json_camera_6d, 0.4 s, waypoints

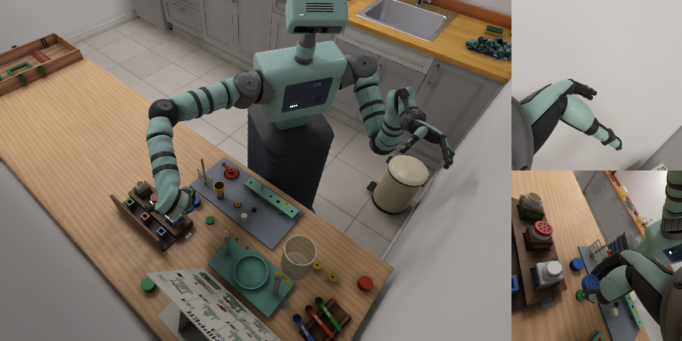R -221 118 1021, -1 63 78, 14 -77 62, 28, tips 13 19 104, 18 59 105, 3 59 106. L 409 -35 753, -48 75 -45, -87 -32 38, 81, tips 13 10 103, 18 -89 104, 3 -89 105. Base. Camera 1896, 2 -63 -78
{"right": {"position": [-0.221, 0.118, 1.021], "rotation": [-0.990, -0.117, 0.082, 0.143, -0.768, 0.624], "gripper": 0.028, "thumb": [0.013, 0.019, 0.104], "index": [0.018, 0.059, 0.105], "middle": [0.003, 0.059, 0.106]}, "left": {"position": [0.409, -0.035, 0.753], "rotation": [-0.141, -0.571, -0.808, -0.867, -0.323, 0.380], "gripper": 0.081, "thumb": [0.013, 0.010, 0.103], "index": [0.018, -0.089, 0.104], "middle": [0.003, -0.089, 0.105]}, "base": [0.000, 0.000, 0.000]}

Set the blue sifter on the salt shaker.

{"right": {"position": [-0.281, 0.121, 1.037], "rotation": [-0.993, 0.084, -0.088, -0.121, -0.775, 0.620], "gripper": 0.013, "thumb": [0.014, 0.033, 0.101], "index": [0.017, 0.050, 0.103], "middle": [0.003, 0.054, 0.104]}, "left": {"position": [0.409, -0.035, 0.753], "rotation": [-0.141, -0.571, -0.809, -0.867, -0.323, 0.379], "gripper": 0.081, "thumb": [0.013, 0.010, 0.103], "index": [0.018, -0.089, 0.104], "middle": [0.003, -0.089, 0.105]}, "base": [0.000, 0.000, 0.000]}
